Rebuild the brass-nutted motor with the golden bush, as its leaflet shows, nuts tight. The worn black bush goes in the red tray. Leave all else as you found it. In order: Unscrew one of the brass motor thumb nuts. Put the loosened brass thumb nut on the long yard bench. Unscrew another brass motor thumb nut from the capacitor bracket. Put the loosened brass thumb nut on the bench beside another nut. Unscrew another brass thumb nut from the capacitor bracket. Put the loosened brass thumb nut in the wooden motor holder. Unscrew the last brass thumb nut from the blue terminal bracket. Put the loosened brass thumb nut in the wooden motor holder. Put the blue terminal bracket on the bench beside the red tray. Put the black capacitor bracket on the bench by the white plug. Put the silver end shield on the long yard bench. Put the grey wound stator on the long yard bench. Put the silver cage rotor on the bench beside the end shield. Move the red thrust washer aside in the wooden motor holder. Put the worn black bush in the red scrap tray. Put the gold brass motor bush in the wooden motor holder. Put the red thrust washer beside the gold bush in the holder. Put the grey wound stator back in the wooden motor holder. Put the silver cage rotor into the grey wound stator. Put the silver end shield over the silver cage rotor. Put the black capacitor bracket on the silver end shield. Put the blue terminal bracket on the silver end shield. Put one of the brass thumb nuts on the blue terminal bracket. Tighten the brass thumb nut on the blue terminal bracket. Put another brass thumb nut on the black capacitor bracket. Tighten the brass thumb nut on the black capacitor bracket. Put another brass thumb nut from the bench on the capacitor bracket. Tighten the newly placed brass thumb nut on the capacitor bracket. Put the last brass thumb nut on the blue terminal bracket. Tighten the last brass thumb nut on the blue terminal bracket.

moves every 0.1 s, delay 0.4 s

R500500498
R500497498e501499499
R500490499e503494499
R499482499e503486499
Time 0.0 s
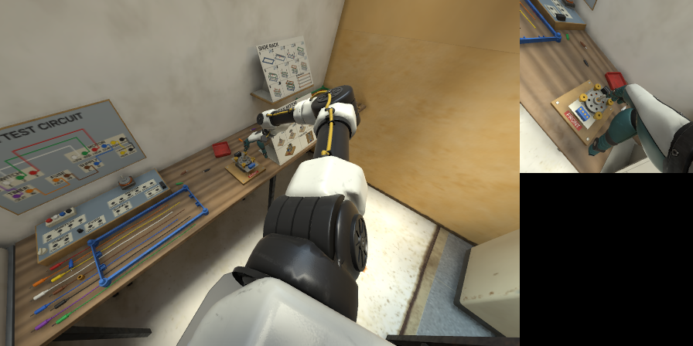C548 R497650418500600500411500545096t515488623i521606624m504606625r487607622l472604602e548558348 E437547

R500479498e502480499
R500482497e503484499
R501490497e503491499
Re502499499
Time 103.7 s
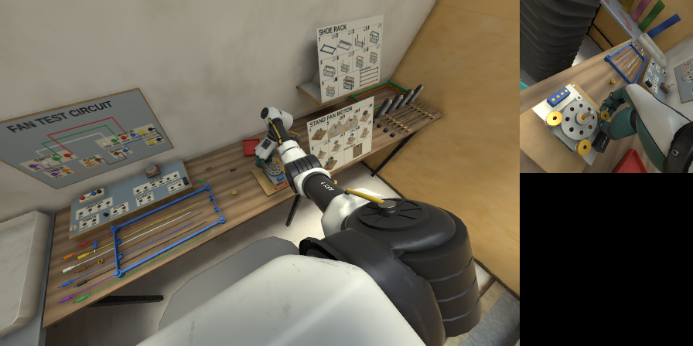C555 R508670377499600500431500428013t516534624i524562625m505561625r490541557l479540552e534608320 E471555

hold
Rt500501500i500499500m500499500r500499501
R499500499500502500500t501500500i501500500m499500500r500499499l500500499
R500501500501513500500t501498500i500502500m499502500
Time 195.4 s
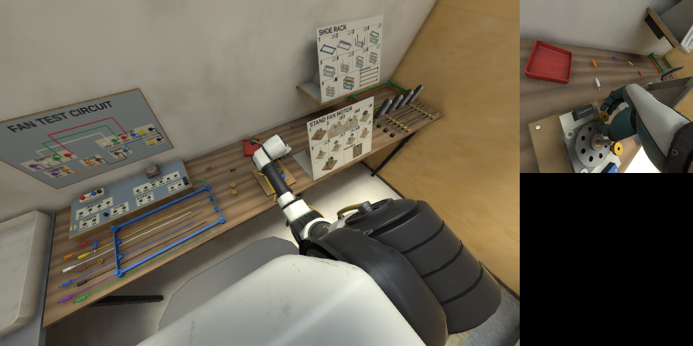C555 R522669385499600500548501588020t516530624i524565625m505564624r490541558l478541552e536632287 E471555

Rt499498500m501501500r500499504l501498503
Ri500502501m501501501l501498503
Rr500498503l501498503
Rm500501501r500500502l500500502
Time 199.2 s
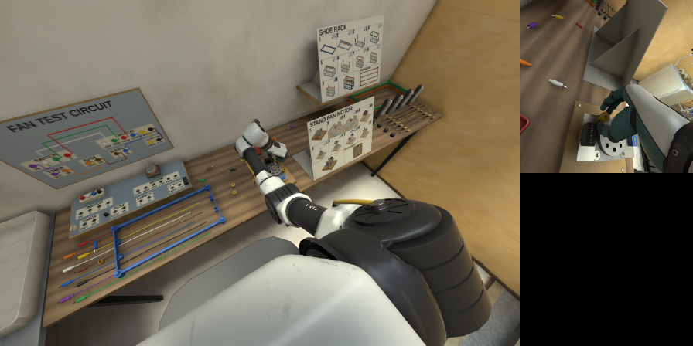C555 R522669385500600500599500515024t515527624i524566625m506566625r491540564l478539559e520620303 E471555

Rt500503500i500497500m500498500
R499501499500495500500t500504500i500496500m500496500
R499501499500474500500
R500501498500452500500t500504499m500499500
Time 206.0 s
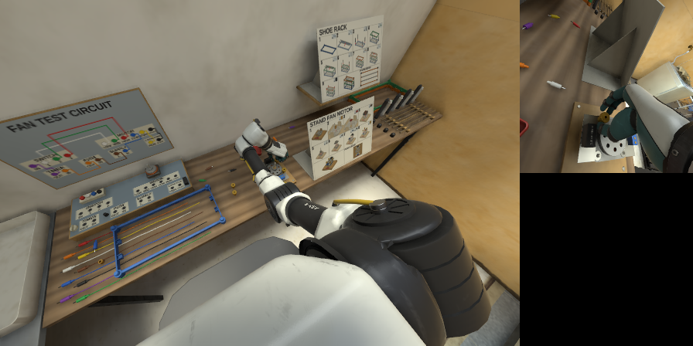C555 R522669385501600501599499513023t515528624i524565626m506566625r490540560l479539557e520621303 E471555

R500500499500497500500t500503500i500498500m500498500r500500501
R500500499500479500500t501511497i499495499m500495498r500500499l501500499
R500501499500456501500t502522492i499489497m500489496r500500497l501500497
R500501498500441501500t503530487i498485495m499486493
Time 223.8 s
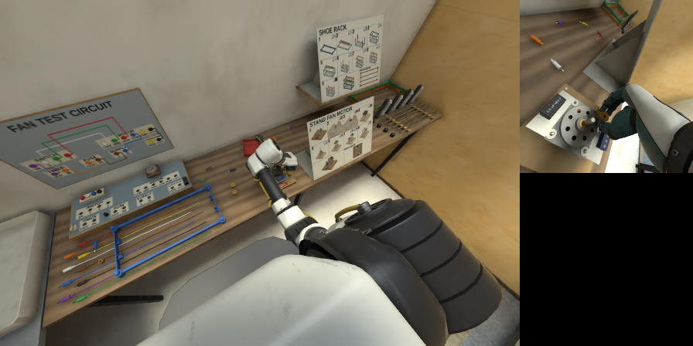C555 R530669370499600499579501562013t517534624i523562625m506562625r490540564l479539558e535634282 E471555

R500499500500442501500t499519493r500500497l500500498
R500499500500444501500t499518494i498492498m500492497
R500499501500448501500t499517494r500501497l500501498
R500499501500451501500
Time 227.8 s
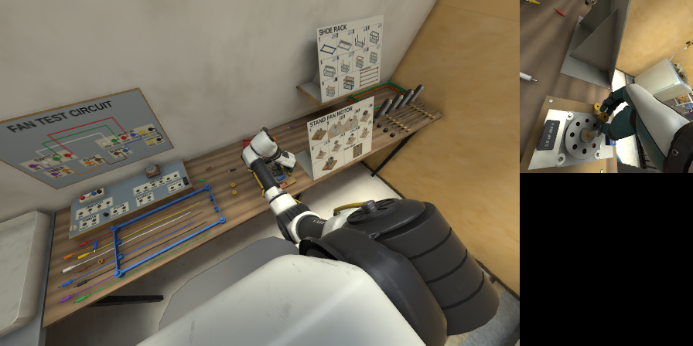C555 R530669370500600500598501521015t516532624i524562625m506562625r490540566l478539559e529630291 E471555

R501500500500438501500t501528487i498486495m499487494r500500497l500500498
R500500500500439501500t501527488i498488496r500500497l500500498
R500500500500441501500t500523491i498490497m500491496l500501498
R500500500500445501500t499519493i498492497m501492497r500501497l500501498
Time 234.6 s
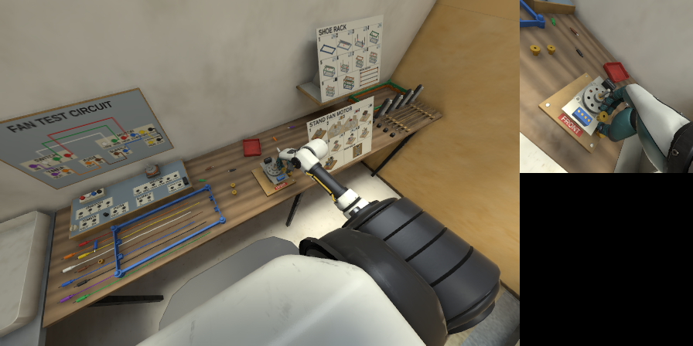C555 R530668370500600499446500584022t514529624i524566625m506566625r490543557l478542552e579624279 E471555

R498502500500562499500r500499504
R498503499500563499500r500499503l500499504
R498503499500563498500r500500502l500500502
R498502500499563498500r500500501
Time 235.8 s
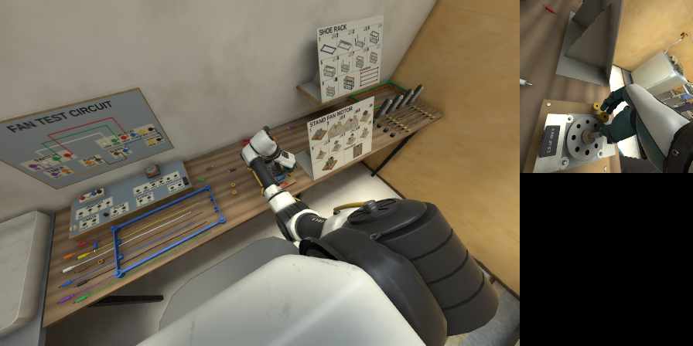C555 R530669370500600500600500502023t514528624i523566625m506567625r490540566l478539559e528629293 E471555

R499501499500499500500t501504501i500496500m500496501
R499501499500494500500
R500501499500475500500m500496500
R500501499500454501500t501510497i500494498m500495498r500500499
R500500498500441500500t500502499i500498499m500498499r500500501
R500500498501437500500i500499500
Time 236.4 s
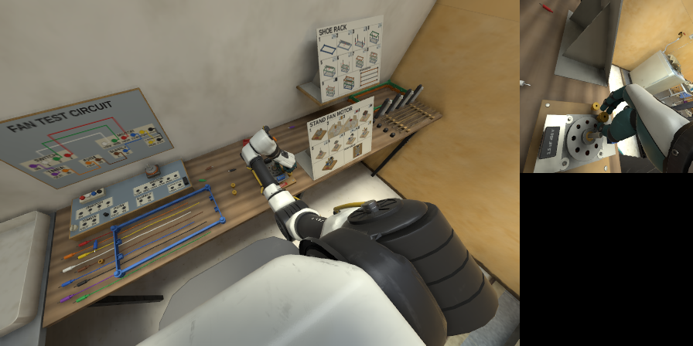C555 R530669371500600500600500503022t515528624i523565626m506566625r490540566l478539559e528629293 E471555

R500500499501436500500r500500501
R500500499501437501500t499502499
R500500500500438501500t500508498i499497499m500497499r500500498l501500499
R500500500500439501500t500513496i499494498m500495498r500500497l501500497
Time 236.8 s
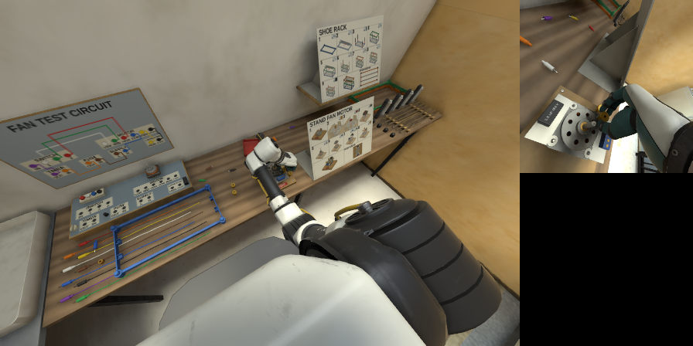C555 R530669370499600499585501552015t516532624i524562625m506562625r490540565l478539559e535634282 E471555

R499500500500442501500t500515496i499493498m500494498
R499499499500445501500t500514496r500500497
R500499500500448501500t500513496r500500497l500500498
R500500500500450501500t501510497i499495498m500495498l500500498
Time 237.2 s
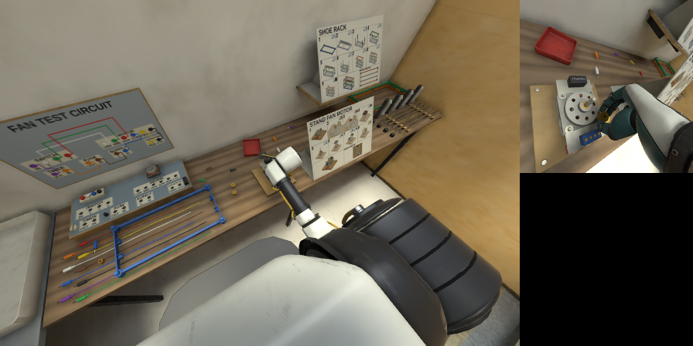C555 R530669370500600499515501599015t516532624i524562626m506562625r490540566l479539559e557635273 E471555

R499500500500453502500t500506499i499497499m500497499r500500497l500501498
R499499500499469502500t500504499i499498499m500498499r500500497l500501498
R499499500499486501500t500504499r499501498
Rt500503499
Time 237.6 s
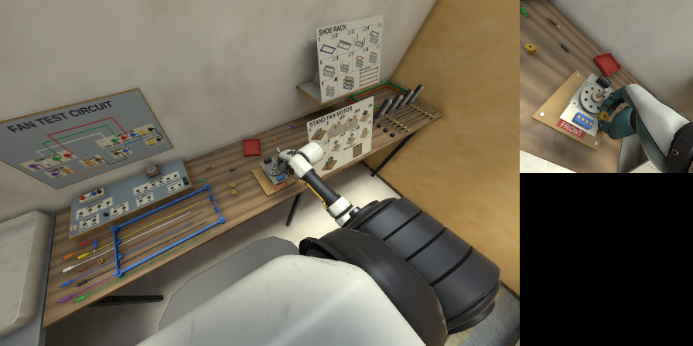C555 R530669370501600500436501576013t515533624i524562625m506562625r490540562l479540555e582622282 E471555

Rm500499499r500501501l500500501
Rt501505498m500498499
Rt500503500i500499500m500499500
R500499500500501500500t500501500i501500500r500500499l500500499
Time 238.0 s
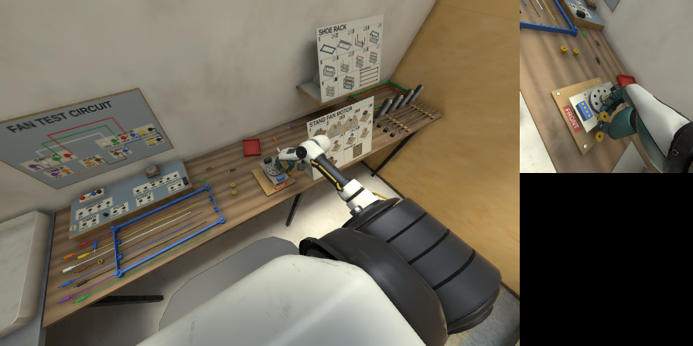C555 R530669370500600500412500548015t515532624i523562625m506562625r490541559l479541553e584618287 E471555

R499499499500509500500t500498500i500502500m500502500
R499500499500527500500t500496500i500504500m500504500
R499500499500541499500
R499500499500549499500m500502500
R498499499501551499500r500500502l500500502
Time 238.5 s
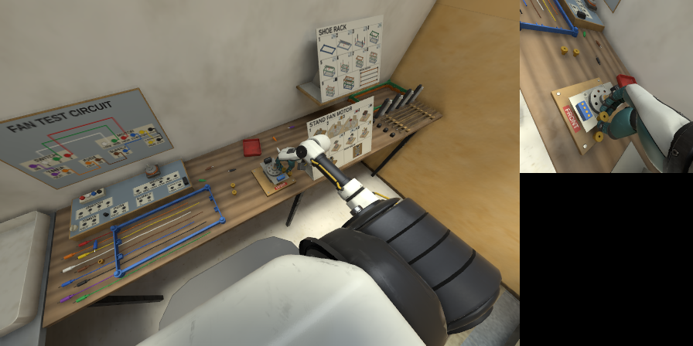C555 R530669370500600499413500550016t515531625i524563625m506563626r490541559l478541554e584618287 E471555

R499500499501554499500r500500504
R499500500501557499500l501498503
R499501500500560499500r499500503l501498503
R498501500500562499500l501499504
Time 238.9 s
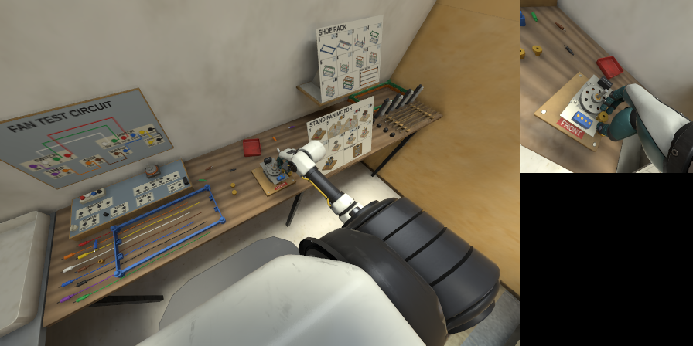C555 R530668370500600499452501588023t515528625i524566625m506566625r490541559l478541553e579624280 E471555

R497502500500564499500r500500502
R497503500500564498500r500500502
R498503500499564498500
R499502500499563499500r500499501
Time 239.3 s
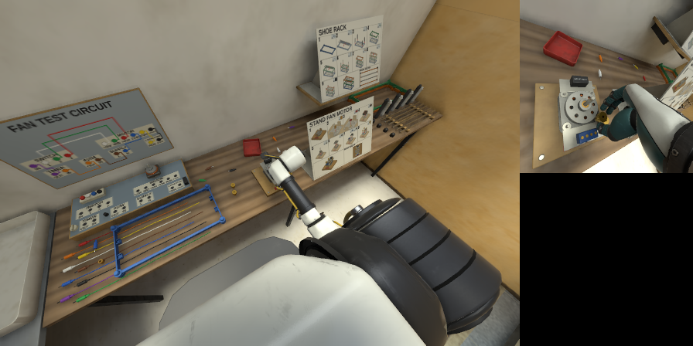C555 R531668370498600499538501593024t515528625i524566625m506566625r490541563l479539558e551635274 E471555

R499500500500554499500
R499499499500533498500
R499500498
hold
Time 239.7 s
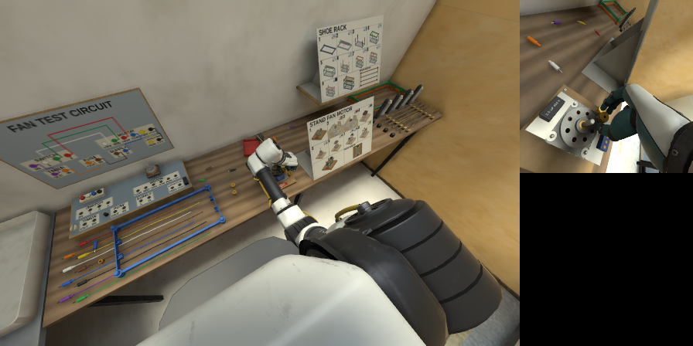C555 R530669371499600500591501541024t515528625i524566625m506566625r490541565l479539559e535634282 E471555

hold
Rt500504500i500497500m500496500
R499501500499495500500t500507498i500497499m500497499
R499501499499475501500t502523492i499489497m500490496r500501498l500500498
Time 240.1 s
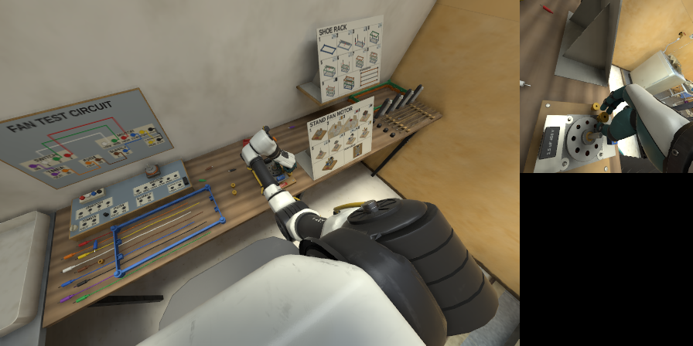C555 R530669370500600501600500503024t515528625i524566625m506566625r490540566l479539559e528629292 E471555

R500501499500453501500t500507498i500497499m500497499r500501500l500501500
R501500498501440500500t501517494i499493498m500491497r500500498l500500498
R501500499501438500500t503530486i498486495m499484493r500500497l500500498
R501500499501437500500t504539479i497482493m499481490l501500497
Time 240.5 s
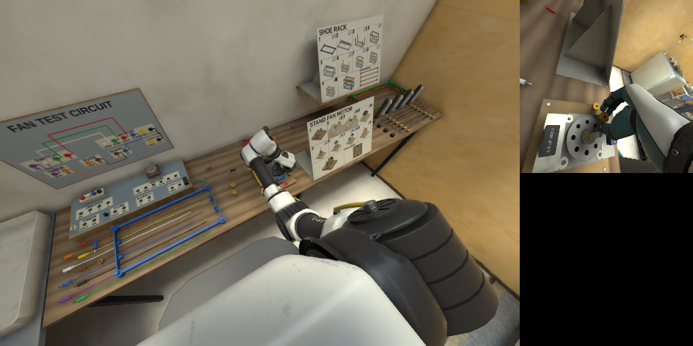C555 R530669371500600500600500508017t515532624i524563625m506563625r490540566l479539559e528629292 E471555

R501500500501437500500t503536482i497484494m500483492r500500497
R501500500501438500500t502533484i497485494m501486493r500500497l501501498
R500500500500439501500t500528488i498488496m501489496l500500498
R500500500500441501500t498521492i499491497m500492497r500501497l500500498
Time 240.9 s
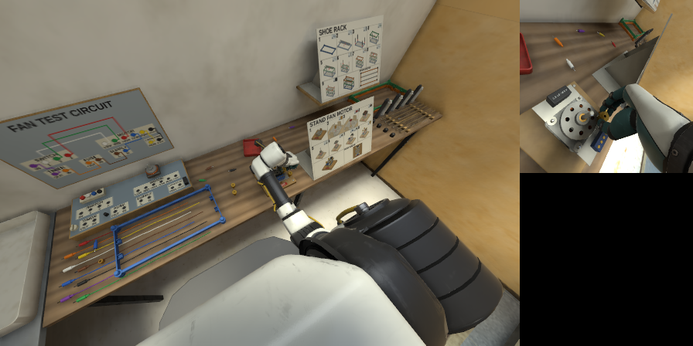C555 R530669370500600499555501584011t517535623i524560624m504560624r490541562l479539556e545636275 E471555

R500500500500445501500t497515495i499494498m500495498l500500498
R500500500500448501500t496510497i499496499m500496498r500501497l500501498
R499500501500450501500t497507498i499498500m500498499l500501498
R500500501499453501500t498504499i499499500r500501498
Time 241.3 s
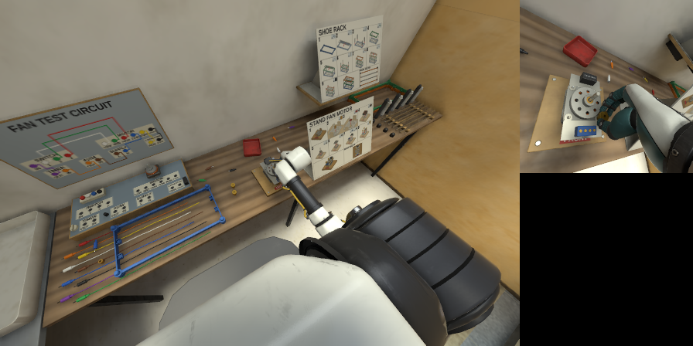C555 R530669370501600499485501599011t518535623i524561624m506560624r490540560l479540554e563633273 E471555

R500500501499468501500t499506498l500501499
R499500500500485501500t499507498i499498499r499502499
R499500500t499510497i499497499m500496499
Rt499511497i499496499
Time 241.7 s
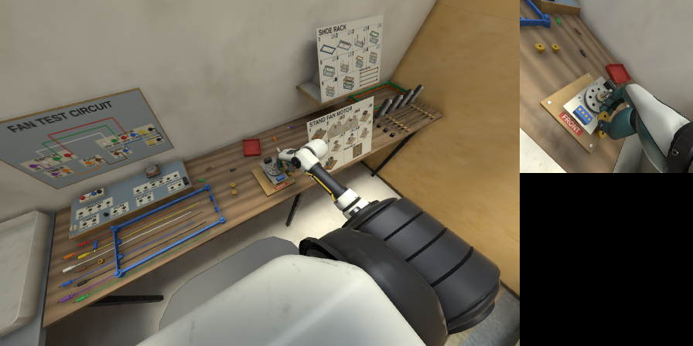C555 R530669370501600500424501565013t515533624i524561625m506562625r490541557l478541552e582622282 E471555

Rt499510497
Rt499505498i500498499m500498499
R499500500499501500500t500501500i500500499m500500499
R499500500499510500500t500498500i500502500m500502500
R499500500500527500500t500497500i500503500m500503500
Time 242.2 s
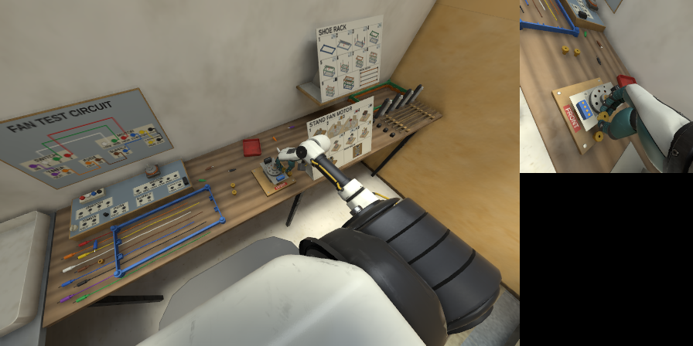C555 R530669370500600500412500548013t515533624i523562625m506562625r490543556l478542551e584618287 E471555

R499500499500541500500m500503500
R499499498500548500500
R498499499501552499500i500499500
R498500500501554499500t500498500i500500501r500498504l500499503
R498501500500557499500r500499503
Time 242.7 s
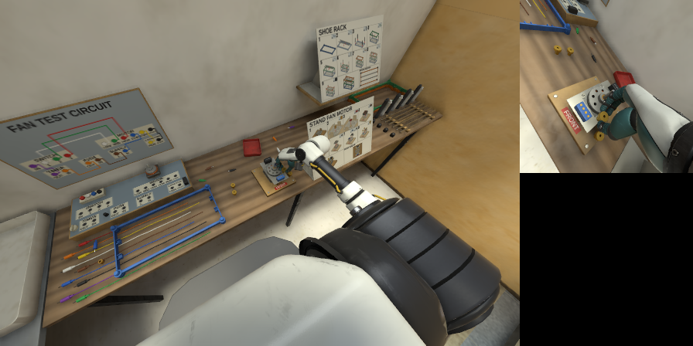C555 R530669370500600499421501561018t515531624i524564625m506564625r490543556l478542551e584619285 E471555

R499501499500560499500i500501500r500498507l501498506
R499502499500562499500i500501500r500500504
R498502499500563498500r500500504l500500503
R498503500499563498500r500500502l500500502
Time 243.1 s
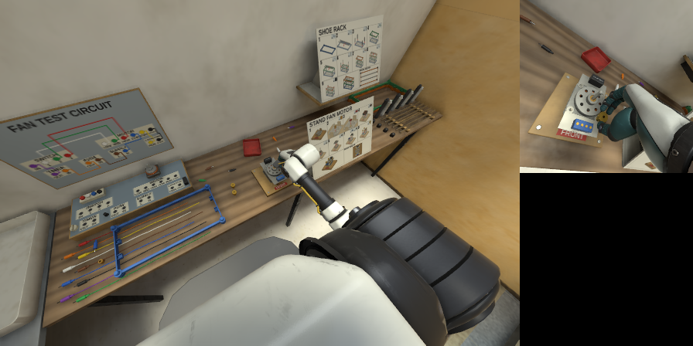C555 R530668370499600500477500597020t515530624i524564625m506566625r490543556l478541551e570630275 E471555

R497502500499564499500r500500502
R498502500499563499500
R499501500500554498500r500500501l501500501
R499500499499532498500r500499501
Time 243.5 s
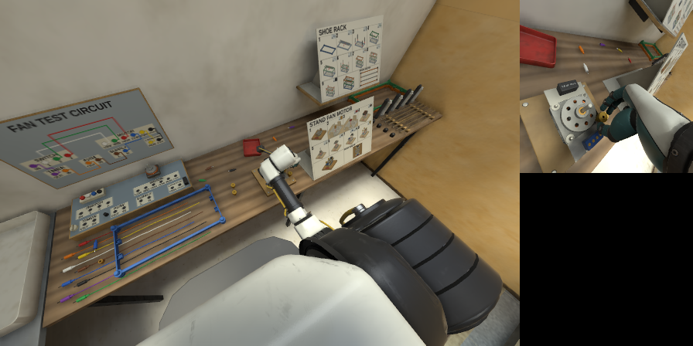C555 R531668370498600500557501582023t515528624i524566625m506566625r490541563l478539557e545636276 E471555

R499500498499512499500
Rr500499501
hold
R500501499500500500500
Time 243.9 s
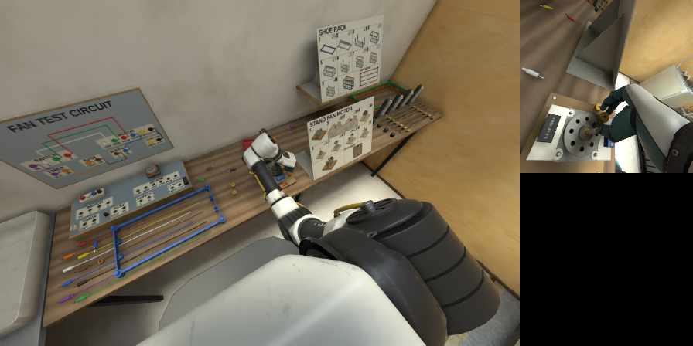C555 R530669371499600501599501514023t515528624i524566625m506566625r490541565l478539559e529630290 E471555

hold
Rt500504501i500496500m500496501
R499500500500499500500
R499501499500490500500t500502500i500498500m501500500
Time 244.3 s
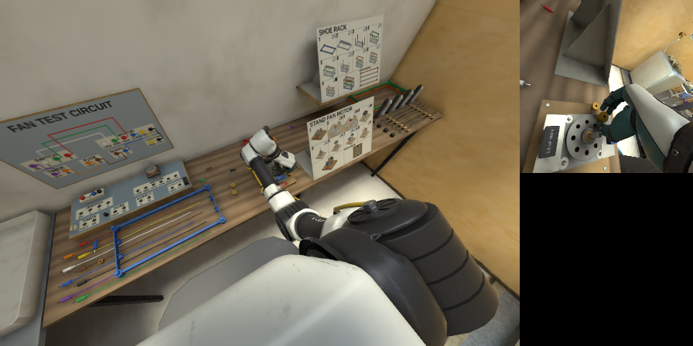C555 R530669370500600500600500503023t515528624i524566625m506566625r490540566l479539559e528629293 E471555

R499501499500468500500t501514496i499493498m500494497r500500498l500500499
R500501498500448500500t501515495i499492498m500493497r500500497l500500497
R500500498500439500500t501515495i499492497m500492497l501500497
R501500499500437500500t501516494i498492497m500492497r500500497
R501500499501437500500t500515495r500500497l501501498
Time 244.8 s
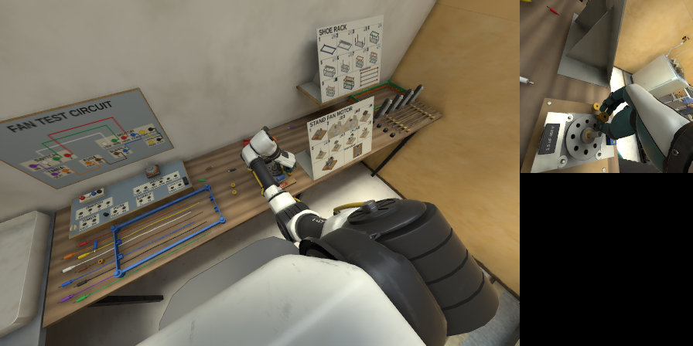C555 R530669370500600500599500513017t515531625i524563626m506564625r490540566l479539559e528629292 E471555

R501500499501438501500t499514495i499493498m500493498l500500498
R500500500500438501500m500494498r500500497l500500498
R500500500500440501500i499493498l500500498
R500500500500443501500t498513496m500495498r500501497l500501498
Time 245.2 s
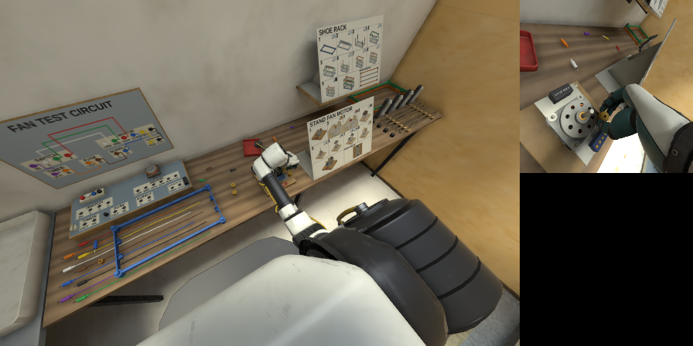C555 R530669370500600499558501581013t517533624i524561625m506561624r490540562l479539556e541635277 E471555

R500500500500446501500t498512496i499495498l500501498
R500500500500448501500t498511497i499495499r500501498l500501498
R500500500500450501500t499510497m500495498r500501499
R500499500500457502500r500501499l500501499
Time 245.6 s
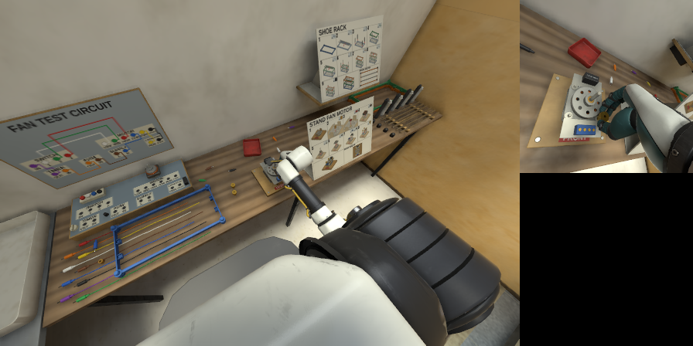C555 R530669370501600499479501598013t516533624i524561625m506561625r490540559l479540553e565632274 E471555

R500499500499473502500t499508498i499496499m500496499r500501499
R500499500499490501500t499507498i499497499m500497499r500501499
Rt499505499
R499500500t499504499i499498499m500498499r500501501l501500501
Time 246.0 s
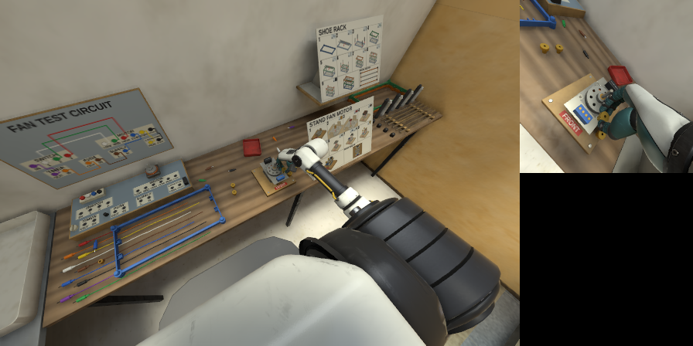C555 R530669370501600500421501561013t515533624i524561625m507562625r490541557l478541551e582621283 E471555

Rt499503499r500500502l501499502
Rt499503499i500499499m500499499
Rt499502500i500499500m500499500r500499500l499500500
R500500500500502500500t501500500i500501500m500501500r500500498l500500499
R500500500500514500500t500498500i500502500m500503500
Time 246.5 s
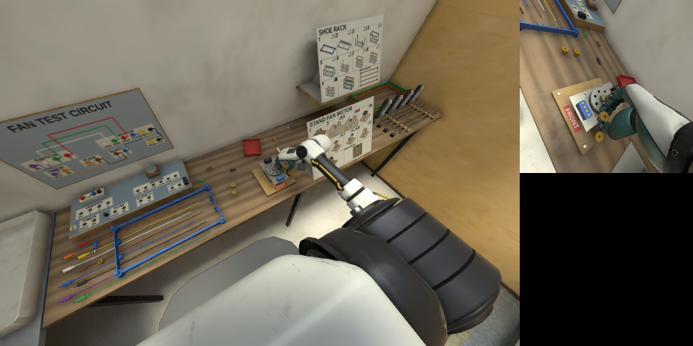C555 R530669370500600500412500548015t515532624i524561625m507562625r490543557l478542551e584618287 E471555

R499500499500532499500t500496500i500504500m500504500l500501499
R499500499500544499500
R498499498501549500500
R498499499501552500500r500499504l501498503
